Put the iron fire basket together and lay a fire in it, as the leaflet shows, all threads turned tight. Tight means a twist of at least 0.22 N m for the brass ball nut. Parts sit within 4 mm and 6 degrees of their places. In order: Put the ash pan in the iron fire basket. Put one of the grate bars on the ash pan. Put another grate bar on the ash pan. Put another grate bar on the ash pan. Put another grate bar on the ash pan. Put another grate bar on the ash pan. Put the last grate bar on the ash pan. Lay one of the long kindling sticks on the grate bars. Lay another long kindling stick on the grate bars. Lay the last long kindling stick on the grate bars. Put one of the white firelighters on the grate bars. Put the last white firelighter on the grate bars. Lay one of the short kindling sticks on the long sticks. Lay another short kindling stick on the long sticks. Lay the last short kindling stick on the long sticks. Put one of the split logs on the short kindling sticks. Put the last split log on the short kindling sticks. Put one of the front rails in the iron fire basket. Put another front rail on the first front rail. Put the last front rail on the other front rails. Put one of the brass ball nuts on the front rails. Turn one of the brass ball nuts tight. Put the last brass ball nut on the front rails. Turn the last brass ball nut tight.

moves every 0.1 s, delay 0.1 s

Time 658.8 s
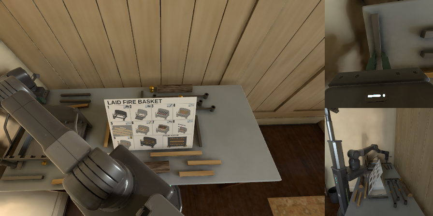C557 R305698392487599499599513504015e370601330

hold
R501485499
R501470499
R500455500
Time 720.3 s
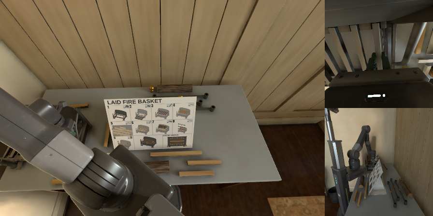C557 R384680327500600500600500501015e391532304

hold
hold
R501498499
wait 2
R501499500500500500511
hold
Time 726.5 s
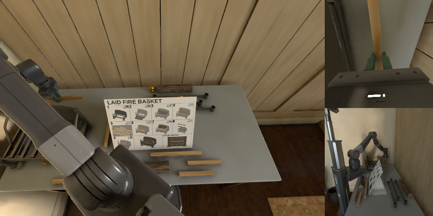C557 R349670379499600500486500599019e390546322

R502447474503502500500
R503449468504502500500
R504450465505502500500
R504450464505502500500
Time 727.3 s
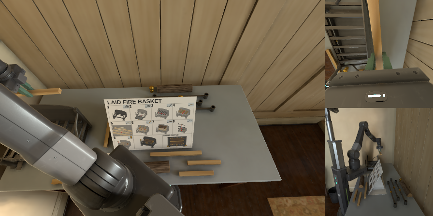C557 R352628352499599513492487599019e409516292

R504518467506503500500
R502545477505502500500
R501556483504502500500
R502553484504502501500
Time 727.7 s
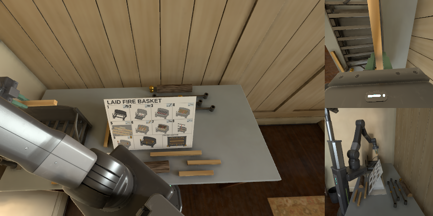C557 R353638340499598521496479598019e403518288

R503540487504501501500
R503527490
R502513495
R501504499500501500500
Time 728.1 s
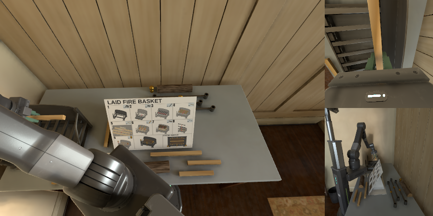C557 R354654335499597525498475597019e396523288

hold
hold
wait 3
R502498500
hold
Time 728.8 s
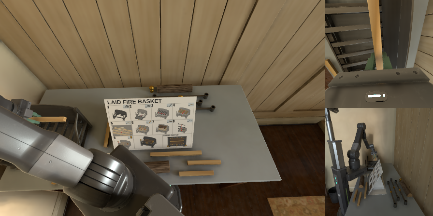C557 R353655335500597525499475597019e396523288

hold
hold
R500510501500499501500
R499521503500499502500
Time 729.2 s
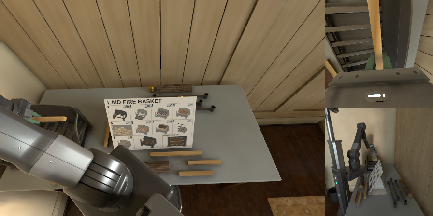C557 R353656335499597525498475597019e395523289

R498530504500499503500
R497533505500499503500
R498532503500500503500
R500526501500500502500
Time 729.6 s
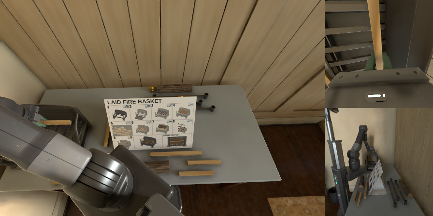C557 R352670337495597525498475597019e386532294

R501518500
R501512500
R501506500
hold
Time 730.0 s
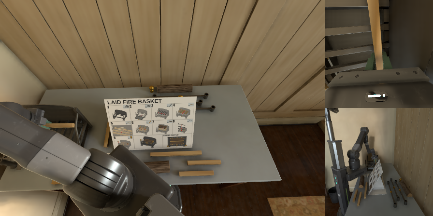C557 R352676337495597525498475597019e383536297

hold
R500500500500500501512
hold
hold
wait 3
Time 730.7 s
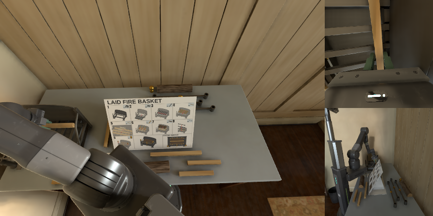C557 R352676337495597525498475597031e383536297

hold
hold
R501499499500500500481
hold
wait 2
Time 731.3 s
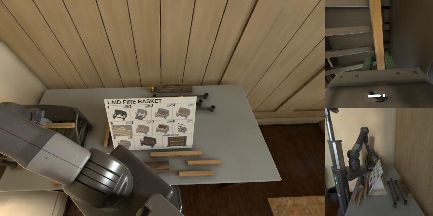C557 R352676337495597525498475597031e383536297

hold
hold
R501499500
R501498500500500500492
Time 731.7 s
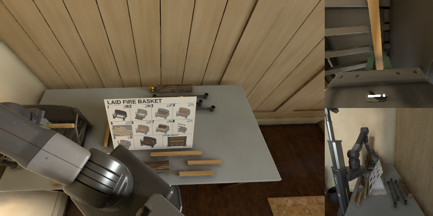C557 R352676337495597525498475597019e383536297

R501497500
R503497500
R506499500
hold
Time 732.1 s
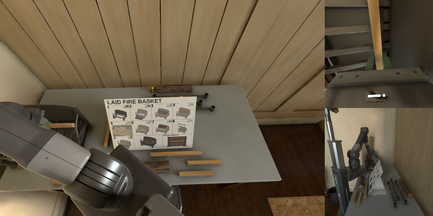C557 R353675337495597525498475597019e384536297

R502501500
hold
hold
hold
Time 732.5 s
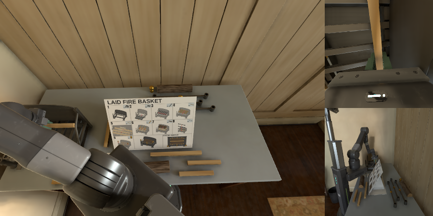C557 R353676337495597525498475597019e383536297

R501500499500500500512
hold
R501499500
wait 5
R501484499
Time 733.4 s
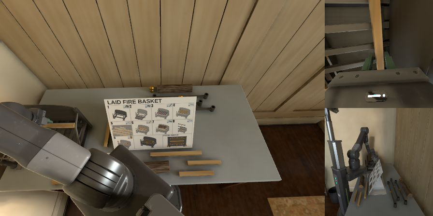C557 R353676337495597525498475597031e383536297

R501468499
R501463499
R501469500
R500482500
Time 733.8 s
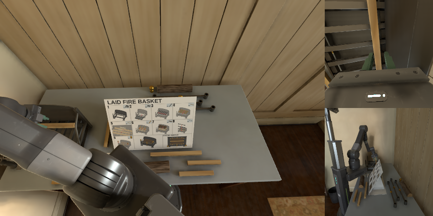C557 R353664337495597525498475597031e392527292

R501493500
hold
hold
R501500499
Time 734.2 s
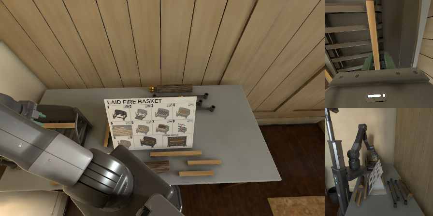C557 R353661337495597525498475597031e393526292

hold
B498502500
B490507500
B480515500
B470522499
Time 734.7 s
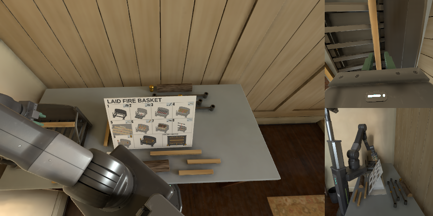C557 R354661337495597525498475597031e393526290

B461529499
B454534499
B451537500
B449537500
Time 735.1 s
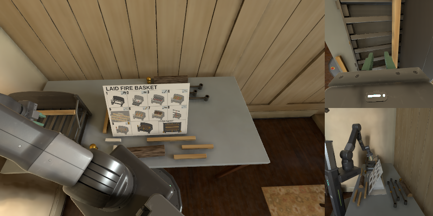C557 R354661337495597525498475597031e393526292

B450537499
B452535499
B458531499
B465526500
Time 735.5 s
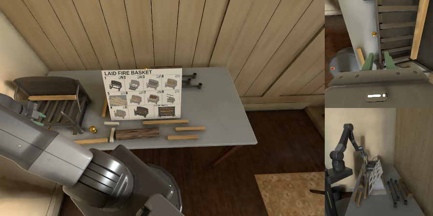C556 R353661337495597525498475597031e392526293

B474520500
B484512500
B494504500
hold
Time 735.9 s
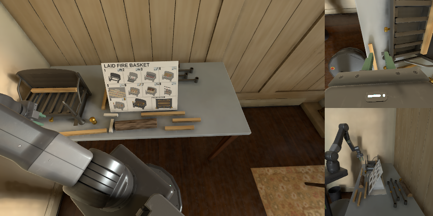C556 R353661338495597525498474597031e392526293

hold
hold
hold
hold
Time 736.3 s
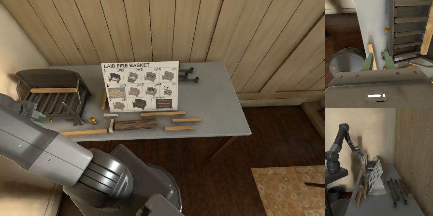C557 R353661337495597525498475597031e393526292

hold
R503499500500500500505
R513501500498499500500
R525503500495499499500
R540506500491498498500
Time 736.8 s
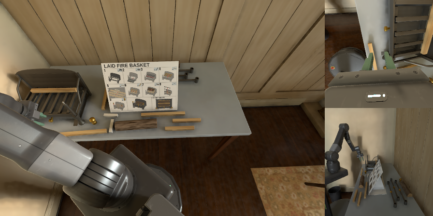C557 R357661337495597523497477597031e395525293

R551509500489497498500
R554513500488497498500
R551517500489498497500
R538517500491498497500
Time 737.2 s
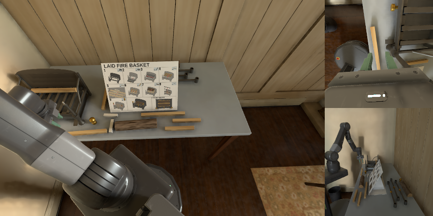C557 R377666337497600507493493599036e400524302

R524514499494498498500
R511507499
hold
R501499499500500500500
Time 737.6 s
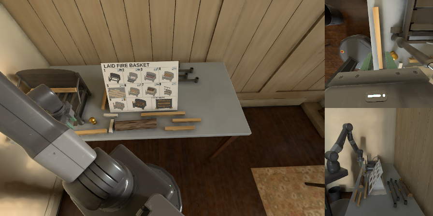C557 R386671337500600500491500600036e400526307

hold
hold
R500513500
R500527500
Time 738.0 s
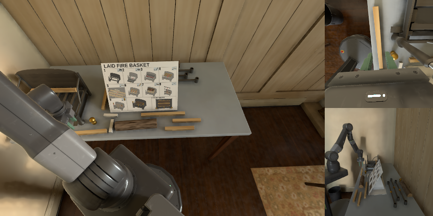C557 R386672337499600500491500600036e399528308

R500538500
R500543500
R500539500
R500532500
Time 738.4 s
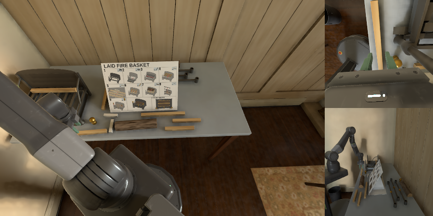C557 R386689337500600500491500600036e388542316

R501525499
R501520499
R500510499
hold
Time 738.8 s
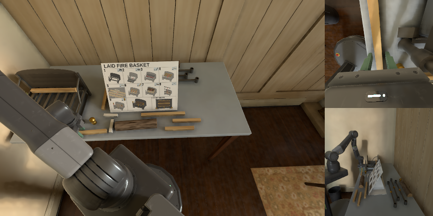C557 R386699337500600500491500600036e384550319

R501499500
R501500500500500500476
hold
hold
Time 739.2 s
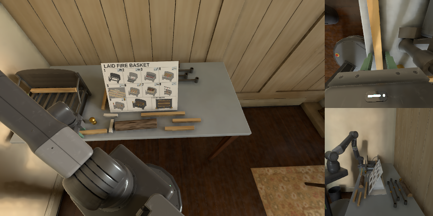C557 R386699337500600500491500600036e384550319

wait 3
R500499500500500500492
hold
hold
R501499499
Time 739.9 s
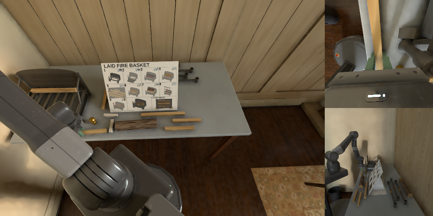C557 R386699337500600500491500600019e384550319

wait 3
R501486500
R500472500
R500459500
R499451500
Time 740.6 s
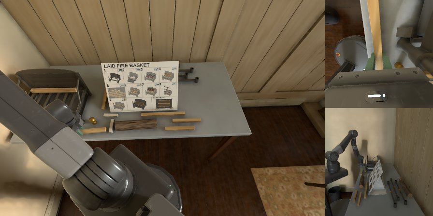C557 R386691338500600500491500600019e389541315

R497445502500501500500
R493443504
R489441507500501500500
R486440509500501500500
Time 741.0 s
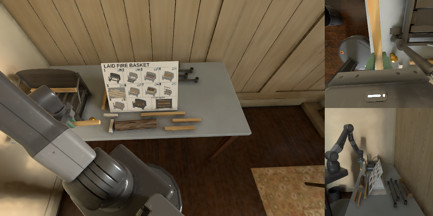C557 R384668339499600500492500600019e404523304

R484441511500501500500
R479446516500502500500
R470461526
R460478536500501499500
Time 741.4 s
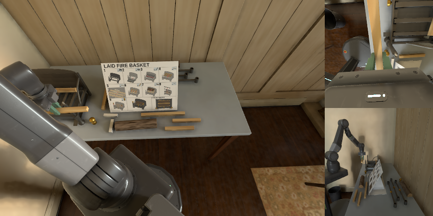C557 R375644346499600500494500600019e412516298

R455492541500501500500
R454499542500502500500
R455506542
R456514541
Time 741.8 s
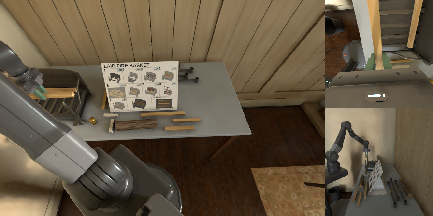C557 R356640363501600499496501600019e400527308

R460524536501501501500
R466531530501502501500
R475528522
R483520515500501501500
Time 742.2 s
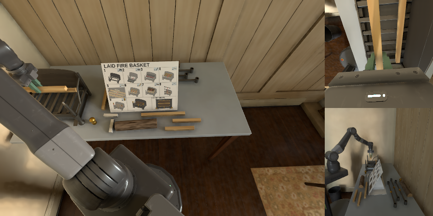C557 R340651377501600499498501600019e389544318

R492510507
hold
hold
hold
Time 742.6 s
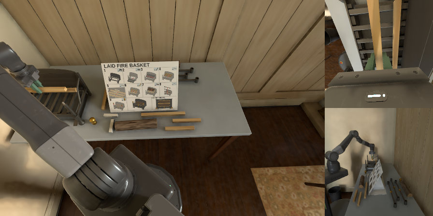C557 R336655380500600499498501600019e387547320

hold
R500499499
hold
R500499499
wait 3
R500510501
R499521502501500501500
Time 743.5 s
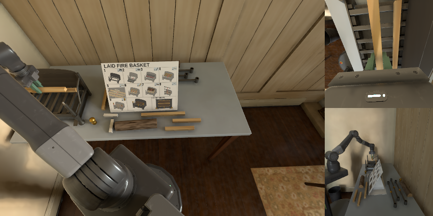C557 R336656380500600499498501600019e386548321

R499531503
R499533503501499502500
R500532503
R500526501501500501500
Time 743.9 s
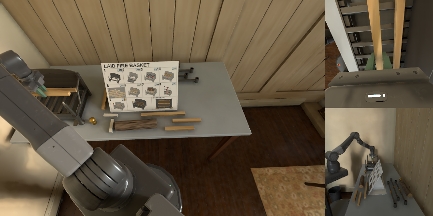C557 R335669382498600500497500600019e383556324

R500518500
R500512499
R501505499
hold
